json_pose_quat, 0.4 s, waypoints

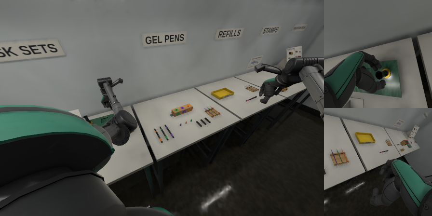R 728 -92 267, 0 -1 -100, 100 9 0, 26, tips 16 19 107, 16 76 108, 6 43 75, -10 40 66, -22 39 60. L 376 673 96, -3 -34 -94, -7 -94 34, 35, tips 15 -22 124, 23 -72 126, 7 -72 125, -10 -40 66, -22 -39 60. Base. Head 35 38. Camera 83 50 580, 63 45 -63, 57 -82 -2
{"right": {"position": [0.728, -0.092, 0.267], "rotation": [0.001, 0.675, 0.738, -0.005], "gripper": 0.026, "thumb": [0.016, 0.019, 0.107], "index": [0.016, 0.076, 0.108], "middle": [0.006, 0.043, 0.075], "ring": [-0.010, 0.040, 0.066], "little": [-0.022, 0.039, 0.060]}, "left": {"position": [0.376, 0.673, 0.096], "rotation": [0.173, 0.984, -0.035, -0.008], "gripper": 0.035, "thumb": [0.015, -0.022, 0.124], "index": [0.023, -0.072, 0.126], "middle": [0.007, -0.072, 0.125], "ring": [-0.010, -0.040, 0.066], "little": [-0.022, -0.039, 0.060]}, "base": [0.000, 0.000, 0.000], "head": [0.611, 0.656]}

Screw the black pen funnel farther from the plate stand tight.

{"right": {"gripper": 0.027, "thumb": [0.016, 0.018, 0.107], "middle": [0.006, 0.043, 0.074], "little": [-0.021, 0.039, 0.060]}, "left": {"position": [0.374, 0.672, 0.098], "rotation": [0.156, 0.907, 0.386, 0.065], "index": [0.024, -0.072, 0.125], "little": [-0.021, -0.039, 0.059]}, "head": [0.611, 0.655]}
